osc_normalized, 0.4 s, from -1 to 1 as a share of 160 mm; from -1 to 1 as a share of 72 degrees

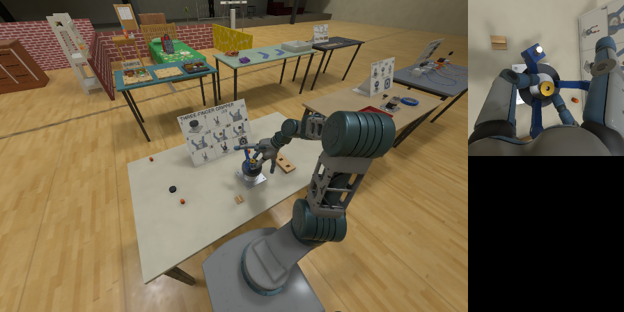R 451 -171 135, 32 39 -86, 77 -64 -1, 39, tips 0 -29 157, 113 0 147, 0 28 157, -111 0 148. Base. Head -24 47. Camera 13 131 722, 63 -28 -73, -40 -92 0

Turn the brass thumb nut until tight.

[0.023, 0.018, 0.031, -0.001, -0.001, 0.275, 0.52, 0.000, 0.000, 0.000, 0.028, 0.000, -0.024, 0.000, 0.000, 0.000, -0.045, 0.000, -0.037, 0.000, 0.000, 0.000, 0.000, 0.000]
